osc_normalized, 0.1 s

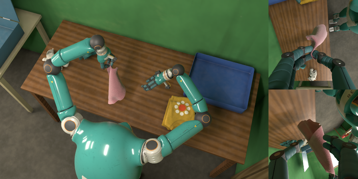R 437 -70 350, -25 70 -67, -92 4 38, 49, tips 0 -34 145, 12 33 146, -12 33 147. L 408 147 504, 10 -9 -99, -97 21 -12, 0, tips 0 6 142, 12 -9 145, -12 -8 145. Base. Camera -292 -304 1775, 42 18 -89, 34 -94 -3

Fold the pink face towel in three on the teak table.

[-0.004, 0.027, -0.018, 0.068, -0.011, 0.073, 0.21, 0.000, 0.000, 0.000, 0.000, 0.000, 0.000, 0.000, 0.000, 0.000, -0.020, -0.014, -0.006, -0.008, -0.001, -0.090, 1.00, 0.000, 0.000, 0.000, 0.000, 0.000, 0.000, 0.000, 0.000, 0.000, 0.000, 0.000, 0.000]
